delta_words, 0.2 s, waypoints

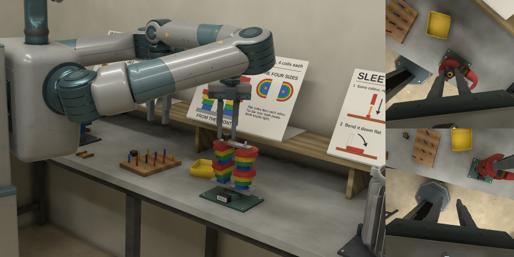R -84 444 1557, 0 100 0, 85 0 -53, 43. L 128 499 1597, 0 100 0, 100 0 6, 31. Base. Camera 707, 1 29 96, 100 -5 0

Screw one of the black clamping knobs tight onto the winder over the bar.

R right 0 L left 1 cw 37 close 31 B500500500
